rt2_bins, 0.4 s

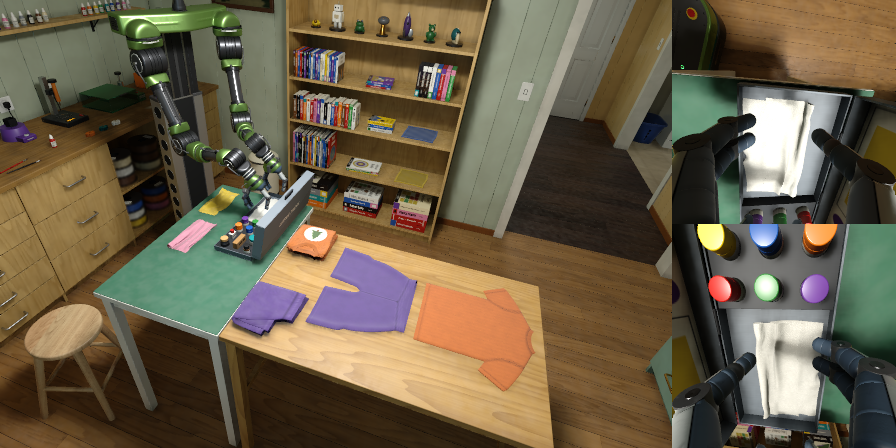R 687 -169 888, 11 5 -99, -91 -39 -12, 61, tips 0 -39 146, 12 39 146, -12 39 147. L 632 -6 890, 11 4 -99, 94 33 12, 61, tips 0 39 146, 12 -38 147, -12 -39 146. Base. Camera 1856 -1167 1895, -48 66 -58, 78 62 6

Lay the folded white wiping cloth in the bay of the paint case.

0 137 131 119 126 135 128 192 128 139 127 128 119 127 128 119 127 138 131 119 126 135 126 193 128 117 127 128 137 127 128 137 127 128 128 128
